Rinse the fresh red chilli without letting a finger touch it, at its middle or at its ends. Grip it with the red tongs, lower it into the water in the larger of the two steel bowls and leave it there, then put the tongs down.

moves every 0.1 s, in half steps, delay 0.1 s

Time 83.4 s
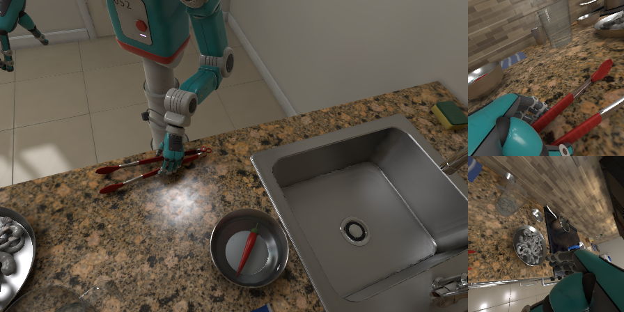C555 R427580351500600500460500409063t510492581i514569582m503570583r492570580l481569568e394551403 L474651344453587484468500595038t511496581i513448583m503450583r491451580l480454573e506627416

Lt499513498i500483498r500481500l501479494
L499494504t500506499i500492498m500490499r500490499l501489496
L499482504t500499500i501500500m500499500l500499499
L499466502t500498501i500501501m500502501
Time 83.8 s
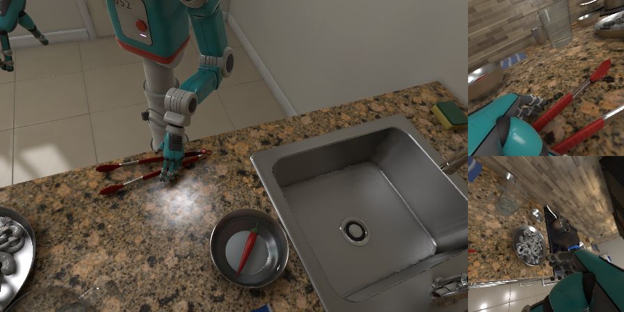C555 R427580351500600500460500409063t510492581i514569582m503570583r492570580l481569568e394551403 L474651344453587484468500595064t510510580i513429581m503428582r491429580l482430567e506627416

L499448502
L499434502m500501500l500501501
L500426500e506498464
L500422500499500502500
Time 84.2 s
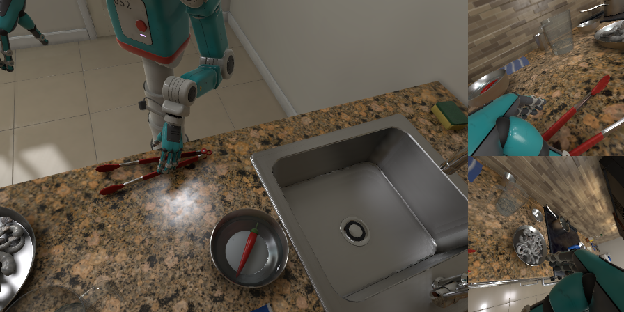C555 R427580351500600500460500409063t510492581i514569582m503570583r492570580l481569568e394551403 L474641344453587484468500595064t510508581i514430582m503430583r491429580l482431567e507627413

L500428500l500499500
L499440502
L499464502500498500500
L499486502
